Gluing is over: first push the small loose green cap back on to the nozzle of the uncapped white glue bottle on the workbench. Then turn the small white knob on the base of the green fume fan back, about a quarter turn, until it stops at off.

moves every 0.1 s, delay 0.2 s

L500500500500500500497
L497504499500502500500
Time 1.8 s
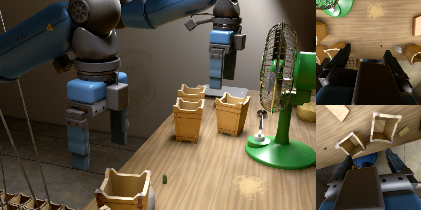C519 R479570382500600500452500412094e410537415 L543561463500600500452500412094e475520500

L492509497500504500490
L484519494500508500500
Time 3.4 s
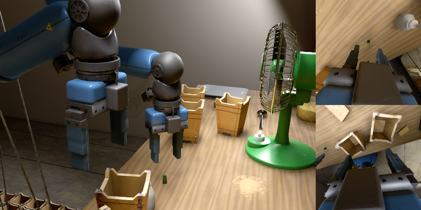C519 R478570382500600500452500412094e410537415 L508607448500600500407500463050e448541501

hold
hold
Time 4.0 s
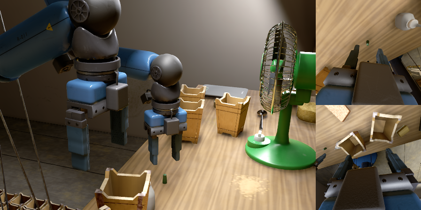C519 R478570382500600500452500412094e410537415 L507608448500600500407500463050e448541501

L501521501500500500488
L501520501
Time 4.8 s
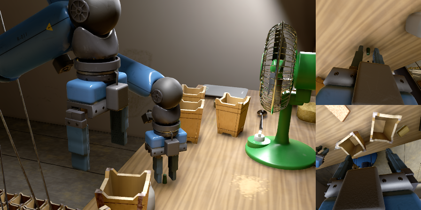C519 R478570382500600500452500412094e410537415 L508623449500600500407500463030e451539499

hold
L500500501500500500500
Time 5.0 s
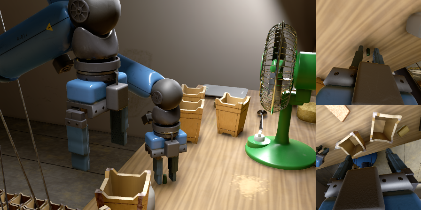C519 R478570382500600500452500412094e410537415 L508623449500600500407500463030e451539499

hold
hold
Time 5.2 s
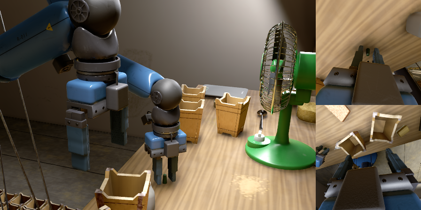C519 R478570382500600500452500412094e410537415 L508623449500600500407500463026e451539499

hold
hold
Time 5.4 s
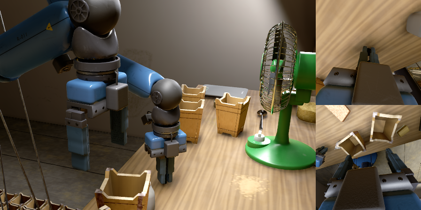C519 R478570382500600500452500412094e410537415 L508623449500600500407500463009e451539499

hold
L499492499
L499482498
L498470496
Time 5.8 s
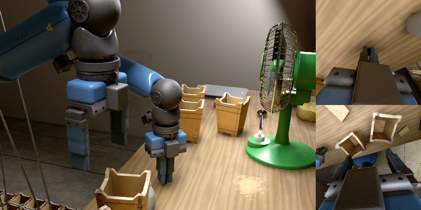C519 R478570382500600500452500412094e410537415 L508623449500600500407500463009e451539499

L497462493
L494459487
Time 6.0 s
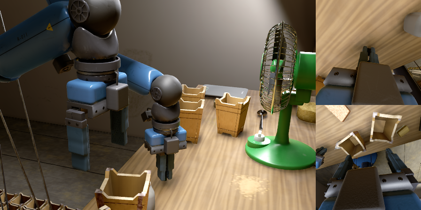C519 R479570382500600500452500412094e410537415 L508619448500600500407500463009e450540500

L492460479
L488468470
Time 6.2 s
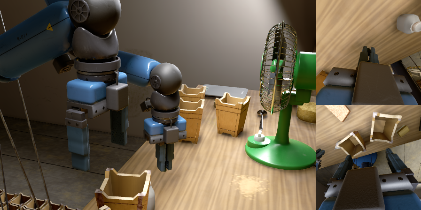C519 R479570382500600500452500412094e410537415 L507611447500600500407500463009e448541500

L485477463
L484488461
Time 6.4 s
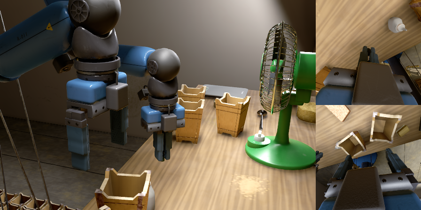C519 R478570382500600500452500412094e410537415 L505602443500600500407500463009e448540498

L485495462
L488499471
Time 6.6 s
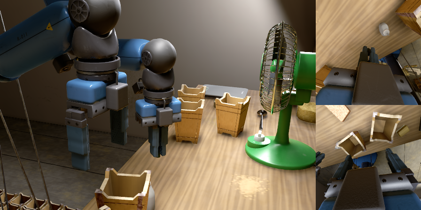C519 R478570382500600500452500412094e410537415 L502597435500600500407500463009e448538494

L493500482
L497500492
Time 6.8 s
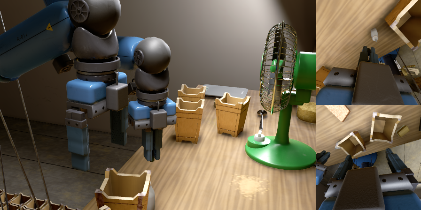C519 R478570382500600500452500412094e410537415 L499596426500600500407500463009e448534488

L499499498
hold
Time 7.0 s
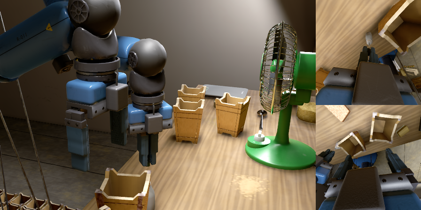C519 R478570381500600500452500412094e410537415 L497596422500600500407500463009e448532485

hold
L500506500
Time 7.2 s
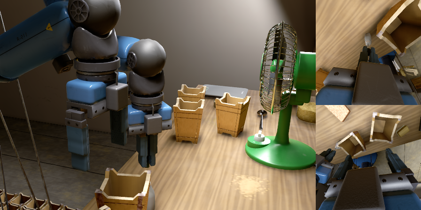C519 R478570382500600500452500412094e410537415 L497596421500600500407500463009e448531485

L501511500
L501512501
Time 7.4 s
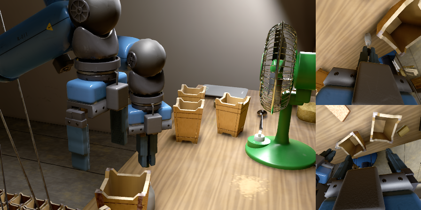C519 R479570382500600500452500412094e410537415 L497596421500600500407500463009e448532485

L500511501
L500512500
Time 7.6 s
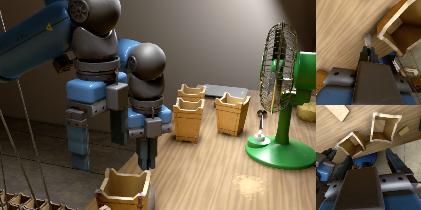C519 R478570382500600500452500412094e410537415 L497598421500600500407500463009e449531484

L500512500
L499511501
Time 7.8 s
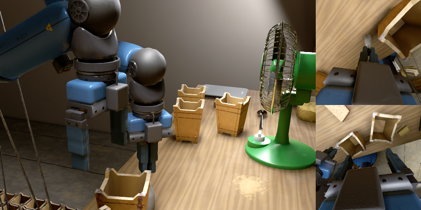C519 R478570382500600500452500412094e410537415 L497601421500600500407500463009e449531484

L500509500
L500508500
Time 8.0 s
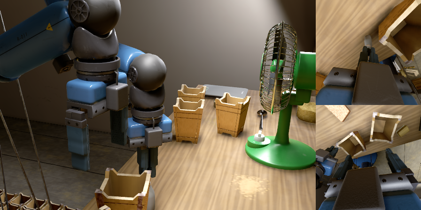C519 R479570382500600500452500412094e410537415 L497604421500600500407500463009e449530484

L500509500
L500510500
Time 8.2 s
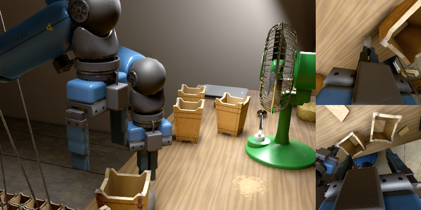C519 R478570382500600500452500412094e410536415 L497605421500600500407500463009e450530483

L500509500
L500506500
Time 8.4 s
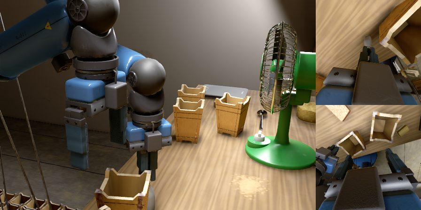C519 R478570382500600500452500412094e410536415 L497605421500600500407500463009e450529483

L500503500
L500500500
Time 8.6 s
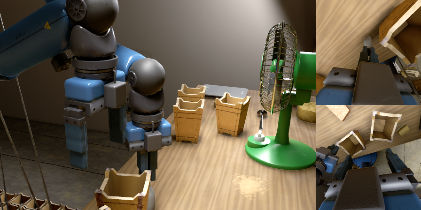C519 R478570382500600500452500412094e410536415 L497605421500600500407500463009e450529483

L500497500
L500496501
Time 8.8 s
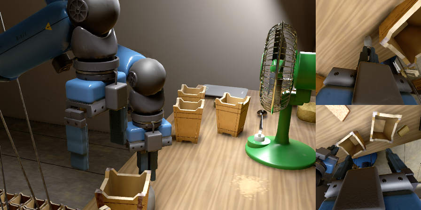C519 R478570382500600500452500412094e410537415 L497605421500600500407500463009e450530483

L499496501
hold
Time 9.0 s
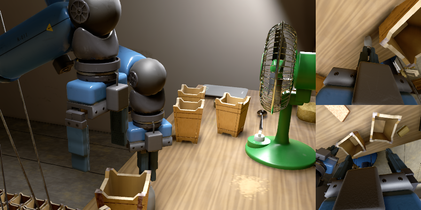C519 R479570381500600500452500412094e410537415 L497605421500600500407500463009e449530483

hold
hold
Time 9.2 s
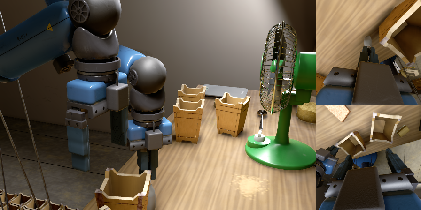C519 R479570382500600500452500412094e410537415 L497604421500600500407500463009e449530484

hold
L500502500
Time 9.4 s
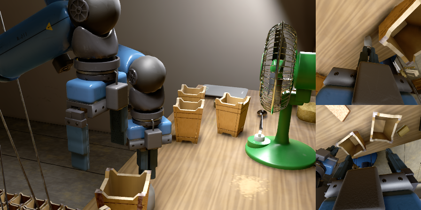C519 R478570382500600500452500412094e410537415 L497604421500600500407500463009e449530484

L500504500
hold
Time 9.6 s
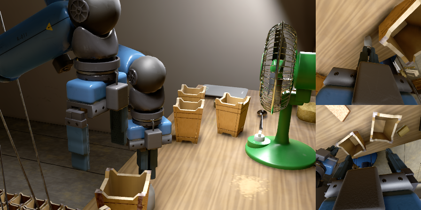C519 R478570382500600500452500412094e410537415 L497604421500600500407500463009e449530484

L500501500500500500526
hold
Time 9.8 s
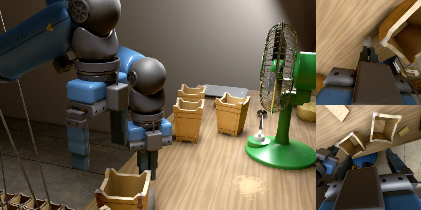C519 R479570382500600500452500412094e410537415 L497605421500600500407500463009e449530483

hold
hold
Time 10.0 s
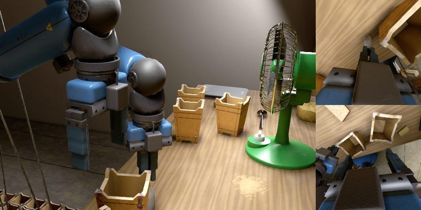C519 R478570382500600500452500412094e410536415 L497605421500600500407500463009e450530483

hold
hold
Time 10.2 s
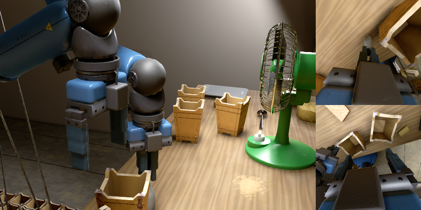C519 R478570382500600500452500412094e410537415 L497605421500600500407500463019e450530483

hold
hold
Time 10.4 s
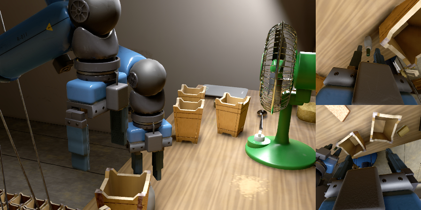C519 R479570382500600500452500412094e410537415 L497606421500600500407500463035e450530483

hold
L500491500
L500481501
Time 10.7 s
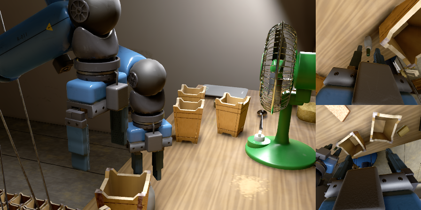C519 R478570382500600500452500412094e410537415 L497606421500600500407500463035e450530483

L504470505499498498500
L509466510499495497500
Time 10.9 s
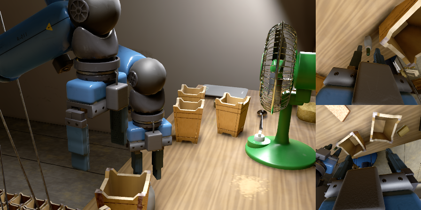C519 R478570382500600500452500412094e410537415 L497604421500600500407500463035e449530484

L517476518498490495500
L525491526496486493500
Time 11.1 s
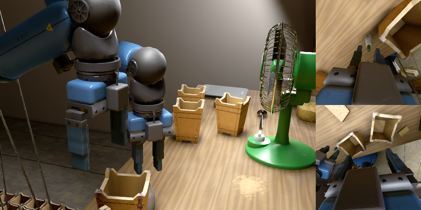C519 R479570382500600500452500412094e410537415 L498598422501600499407501462035e448532485

L528500529496485492500
L528502528496485491500
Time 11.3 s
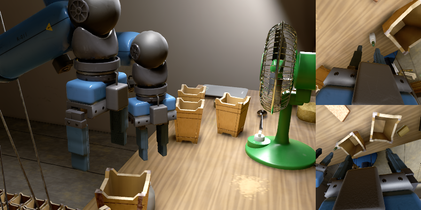C519 R478570382500600500452500412094e410536415 L501592425505600498410503456035e448535489

L529501528496485491500
L528501528496485491500
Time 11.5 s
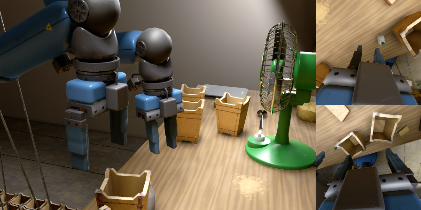C519 R478570382500600500452500412094e410537415 L507592432511599495416507446035e447538494

L527501528496486491500
L527501528496486491500
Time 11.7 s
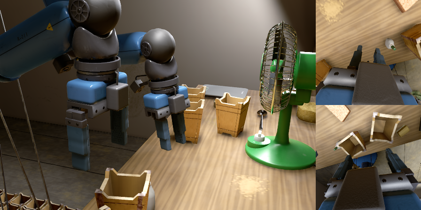C519 R479570382500600500452500412094e410537415 L514592438518598494424510436035e447540498

L528501528496485491500
L528501529496485491500
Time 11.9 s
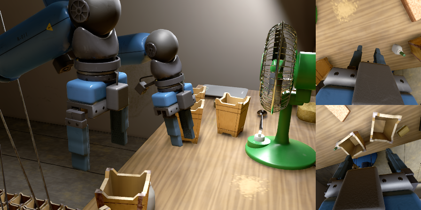C519 R479570382500600500452500412094e410537415 L520592444526596493432513428035e446542502

L528500529495485491500
L528500529496485491500
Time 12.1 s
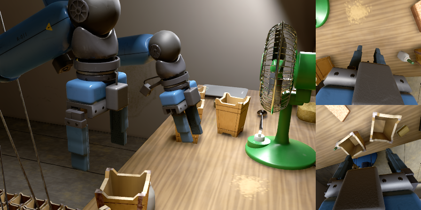C519 R478570382500600500452500412094e410537415 L526592450533594493442515420035e446544505

L527501528496486492500
L527501529496486492500
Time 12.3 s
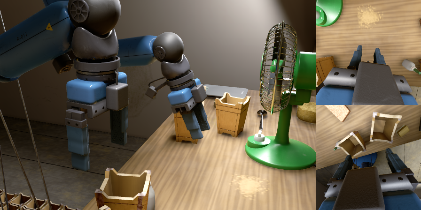C519 R479570382500600500452500412094e410537415 L533593456540592494453515413035e445545508

L527500530496485491500
L527500529496485491500
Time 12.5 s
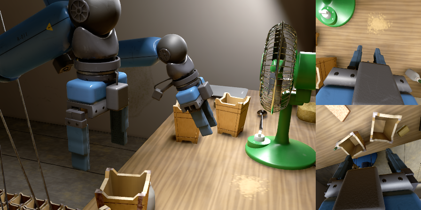C519 R479570382500600500452500412094e410537415 L539593463546589496463515408035e446545510

L527500529496485491500
L527500529496485491500
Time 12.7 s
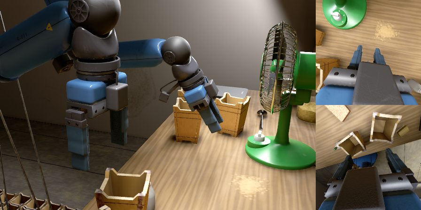C519 R478570382500600500452500412094e410537415 L545593469552585499475514404035e447546512

L527500530496485491500
L527500530496485491500
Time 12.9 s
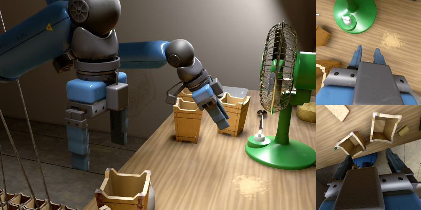C519 R478570382500600500452500412094e410537415 L551593476557582502487512402035e448546513

L526499530496486491500
L525499528496486492500
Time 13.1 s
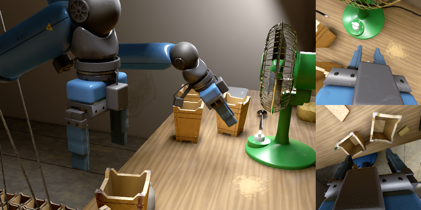C519 R478570382500600500452500412094e410537415 L557593482562578507499509400035e449545515

L520500523496489493500
L514500516498492495500
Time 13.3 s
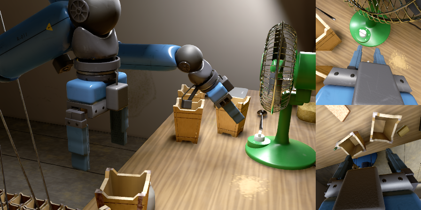C519 R478570382500600500452500412094e410537415 L563593489566574511511505401035e452544515

L506500509499496498500
hold
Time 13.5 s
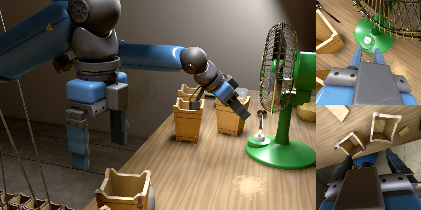C519 R479570382500600500452500412094e410537415 L568593494569571515520501402035e454543516

hold
hold
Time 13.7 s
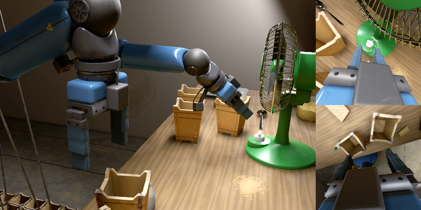C519 R479570382500600500452500412094e410537415 L570594496570570517523500403035e455542516

hold
R500500500 L500500500
R500505500e500505500 L500505500e500505499
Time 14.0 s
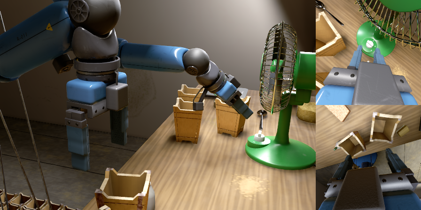C519 R478570382500600500452500412094e410537415 L570593496570570517523500403035e455542516

R500513500e500514500 L500513500e500513500
R499520500e500520500 L500519500e500520500
